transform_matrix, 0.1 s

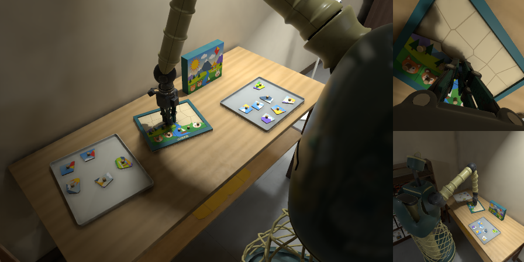R 669 -399 39, 0 0 -100, -33 -94 0, 11. Base. Camera 307 462 859, 19 -69 -69, -96 -27 0
matrix: 0.943 -0.333 -0.003 0.669 -0.333 -0.943 -0.002 -0.399 -0.002 0.003 -1.000 0.039; gripper: 0.011
base: 0.000 0.000 0.000

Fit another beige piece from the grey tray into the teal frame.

matrix: 0.943 -0.333 -0.002 0.669 -0.333 -0.943 -0.002 -0.398 -0.001 0.003 -1.000 0.039; gripper: 0.026
